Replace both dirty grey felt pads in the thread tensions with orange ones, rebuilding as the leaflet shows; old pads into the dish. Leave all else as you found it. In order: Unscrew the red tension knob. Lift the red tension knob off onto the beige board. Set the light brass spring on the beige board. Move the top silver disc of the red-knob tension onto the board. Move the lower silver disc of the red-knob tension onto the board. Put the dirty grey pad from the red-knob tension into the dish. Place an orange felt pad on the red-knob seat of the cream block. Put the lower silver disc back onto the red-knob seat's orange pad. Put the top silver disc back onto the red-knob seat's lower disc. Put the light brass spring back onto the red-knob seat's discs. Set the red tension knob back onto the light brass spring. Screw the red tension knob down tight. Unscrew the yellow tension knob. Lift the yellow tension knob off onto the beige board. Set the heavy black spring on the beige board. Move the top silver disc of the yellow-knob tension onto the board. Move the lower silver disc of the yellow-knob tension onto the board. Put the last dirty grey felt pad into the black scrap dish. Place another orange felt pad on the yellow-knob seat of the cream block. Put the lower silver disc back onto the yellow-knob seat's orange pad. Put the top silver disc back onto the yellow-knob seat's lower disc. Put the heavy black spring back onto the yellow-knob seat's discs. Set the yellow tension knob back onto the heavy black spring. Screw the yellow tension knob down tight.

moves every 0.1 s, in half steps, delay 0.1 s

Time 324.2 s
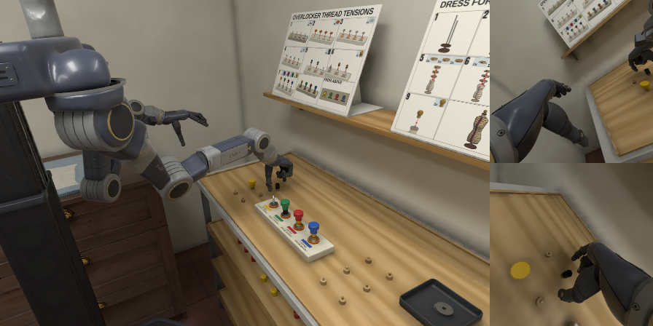C524 R516636513500600500567500574044t515507624i515588625m507543574r490540566l479539560e441589442 L440596553545587521422550463096t515512623i521394624m504394625r487393622l472396602e376608475

Rt500510500i500489500
Rt500509500i500488500
Rt500499500i500498500
Rt500506499i500492499m500500499r500500499l500500499
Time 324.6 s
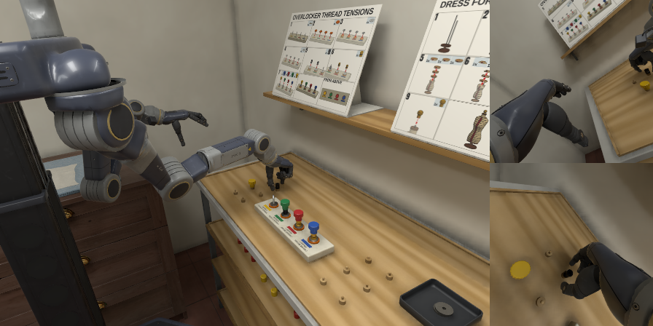C524 R516637513500600500567500574023t515521625i515573626m507543574r490540566l479539560e441589442 L440596553545587521422550463096t515512623i521394624m504394625r487393622l472396602e376608475

Rt500503500i500497500m500500501r500500501l501500500
Rt500506499i500493499m500501500r500500499l500500499
Rt500501500i500499500m500501501r500500501l500500501
Rt500503500i500496500
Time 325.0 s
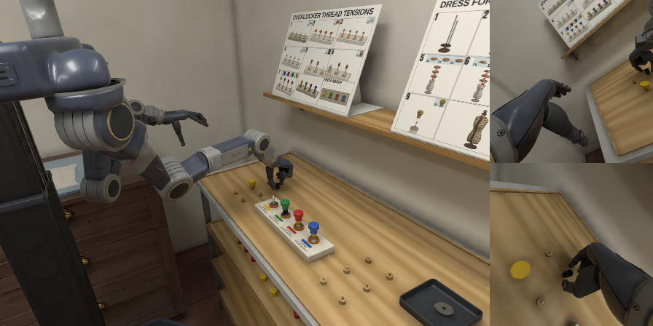C524 R516637513500600500567500574015t515526624i516567625m507543574r490540565l479539559e441589442 L440596553545587521422550463096t515512623i521394624m504394625r487393622l472396602e376608475

hold
Rt500503500i500496500
Rt500503500i500496500
Rt499503500i500496500
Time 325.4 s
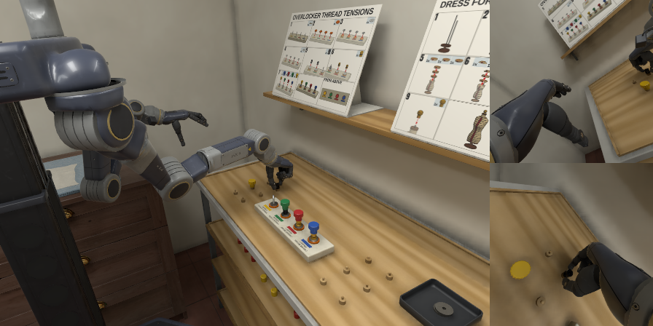C524 R516637513500600500567500574010t516529624i516563625m507544574r490540566l479539560e441589442 L440596553545587521422550463096t515512623i521394624m504394625r487393622l472396602e376608475

Rt499503500i500496500
Rt499503500i500495500
Rt500504500i500495500
Rt500501500i500499500
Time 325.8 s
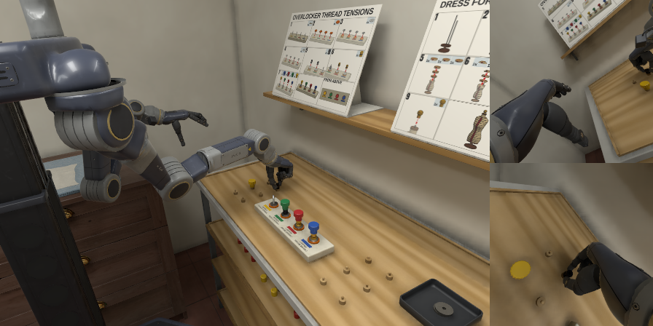C524 R516637513500600500567500574005t515531624i516559626m507544574r490540566l479539560e441589442 L440596553545587521422550463096t515512623i521394624m504394625r487393622l472396602e376608475

Rt501504499i501496498r500500499l500500499
Rt501509497i501491496m500500497r500500497l501500497
Rt501513496i502487495
Ri502488496m500500497r500500497
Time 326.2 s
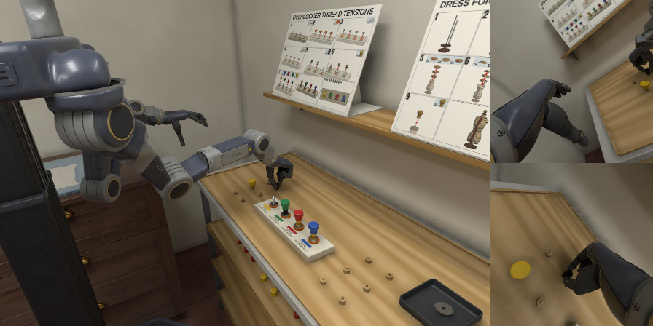C524 R516637513500600500567500574004t515532624i516557625m507544572r490540564l479539558e441589442 L440596553545587521422550463096t515512623i521394624m504394625r487393622l472396602e376608475

Rm500500497r500500497l501500497
Rm500500497
Rt502512497m500500497r500500497
Rm500500497r500500497l500500498
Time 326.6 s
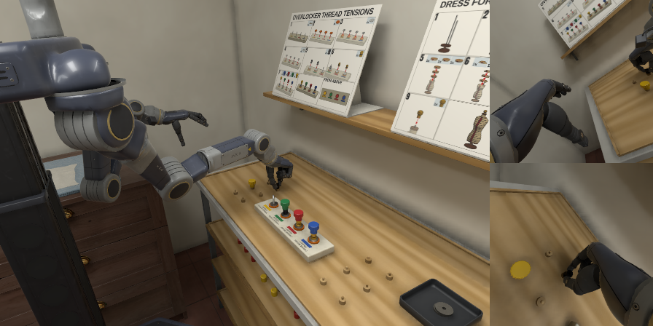C524 R516637513500600500567500574003t515532624i516557625m507544569r490540561l479539555e441589442 L440596553545587521422550463096t515512623i521394624m504394625r487393622l472396602e376608475

R498496499
R498492499m500500497r500501497l500501498
R500482497
R500474497m500500497l500501499e497492510
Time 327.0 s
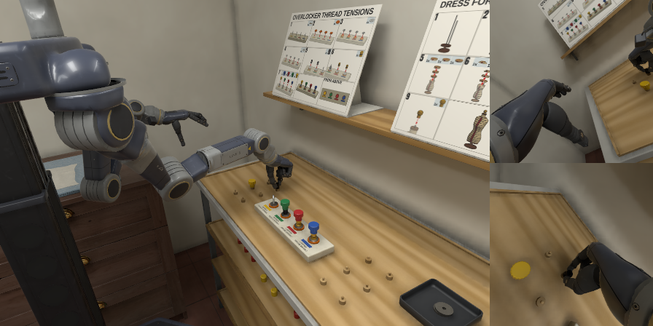C524 R516635513500600500567500574003t515533624i516557625m507544565r490541558l479540553e441589442 L440596553545587521422550463096t515512623i521394624m504394625r487393622l472396602e376608475

R496470486
R492468467m500501498r499501499l500501499
R489468446
R488466431
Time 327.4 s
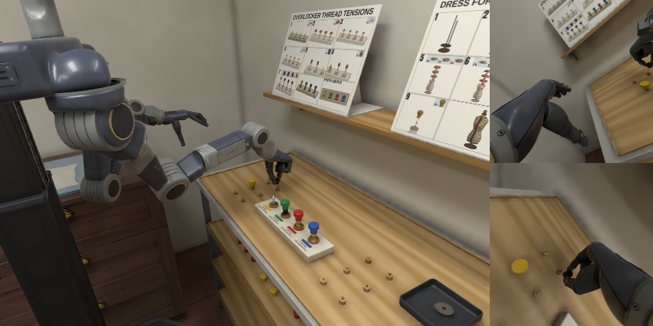C524 R515629507501600501567499574004t515533624i516557625m507545563r490542557l478541552e437592440 L440596553545587521422550463096t515512623i521394624m504394625r487393622l472396602e376608475

R487466426499500502500r500501499l500501499
R486468424
R484472423
R486478422
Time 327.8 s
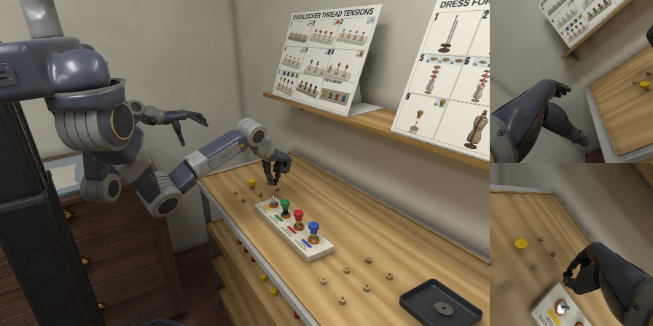C524 R512622490501600500568499574004t515533624i516557625m507546563r490542556l478542551e433597433 L440596553545587521422550463096t515512623i521394624m504394625r487393622l472396602e376608475

R488486431e488516474
R492496448
R493504468
R497506482
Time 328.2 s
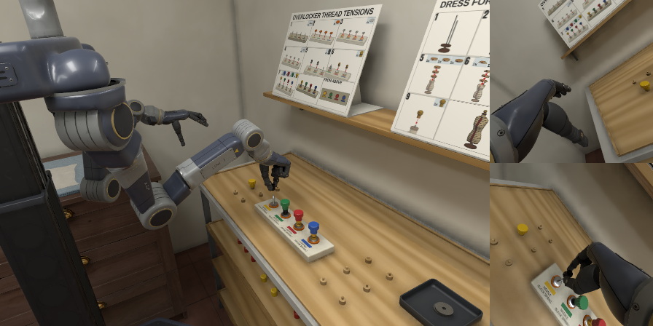C524 R510620480500600500567500574004t515533624i516557625m507546563r490542556l478542551e431600428 L440596553545587521422550463096t515512623i521394624m504394625r487393622l472396602e376608475

hold
R498500496
hold
hold
R500500500
